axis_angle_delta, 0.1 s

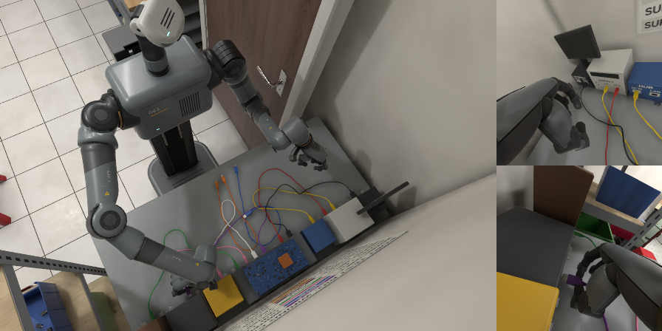R 600 -262 38, 25 -6 -97, -23 -97 0, 3, tips 18 31 107, 25 58 109, 6 45 62, -14 43 56. L 475 351 208, 9 -11 -99, -63 -77 3, 13, tips 17 -26 108, 26 -66 109, 6 -44 75, -13 -40 67. Base. Camera 674 -149 1342, -26 25 -93, 53 84 7

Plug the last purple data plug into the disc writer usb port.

right position: 0.6 -0.1 0.1; rotation: -0.04 0.04 1.00 0.3; gripper: 0.0; thumb: 0.3 1.2 -0.5; index: -0.1 -1.3 -0.9; middle: 0.0 0.0 0.0; ring: 0.0 0.0 0.1
left position: 0.0 0.0 0.0; thumb: 0.0 0.0 0.0; index: 0.0 0.0 0.0; middle: 0.0 0.0 -0.1; ring: 0.0 0.0 -0.1
base: 0.0 0.0 0.0
